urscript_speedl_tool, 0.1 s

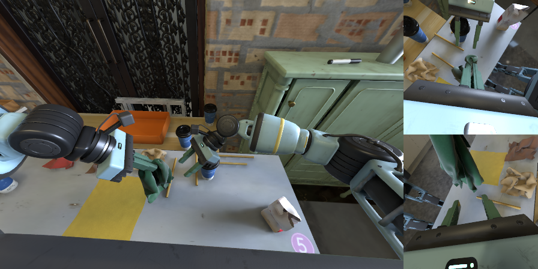R -59 421 257, -70 64 -32, -41 0 91, 50. L -141 328 204, 54 82 19, 34 0 -94, 3. Base. Head 3 45. Camera 630, 0 71 71, 100 0 0

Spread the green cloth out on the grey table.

speedl(in_tool([0.000, 0.000, 0.000, 0.00, 0.00, 0.00]), a=5) # right
rq_move(138) # right
speedl(in_tool([0.000, 0.000, 0.000, 0.00, 0.00, 0.00]), a=5) # left
rq_move(255) # left
set_base([0.000, 0.000, 0.00])
set_head([0.00, 0.00])
